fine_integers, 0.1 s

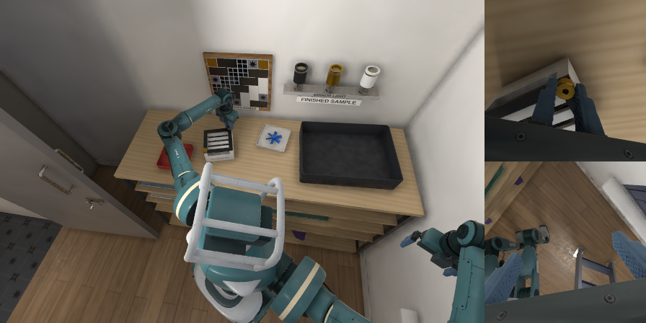R 362 -441 283, 0 0 -100, 0 -100 0, 110. L 473 489 106, 0 0 -100, 13 -99 0, 20. Base. Camera -67 -175 1055, 37 41 -84, 66 -75 -7
36169,-44130,28297,31412,-19,0,11000,47272,48853,10610,-31343,-2035,40,2046,0,0,0

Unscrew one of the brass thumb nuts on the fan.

36145,-44121,28314,31413,-18,0,11000,47272,48853,10510,-31162,-3945,41,0,-10,18,2
